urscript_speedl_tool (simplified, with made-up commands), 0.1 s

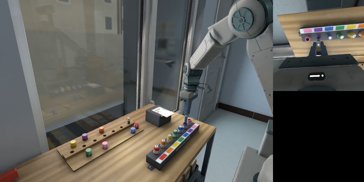R 268 355 708, 1 100 0, -67 1 -74, 13. Base. Camera 485, 1 33 94, 100 -2 0

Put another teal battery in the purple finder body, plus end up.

speedl(in_tool([0.001, -0.003, 0.040, -0.04, -0.02, 0.00]), a=5)
rq_move(237)
set_base([0.000, 0.000, 0.00])
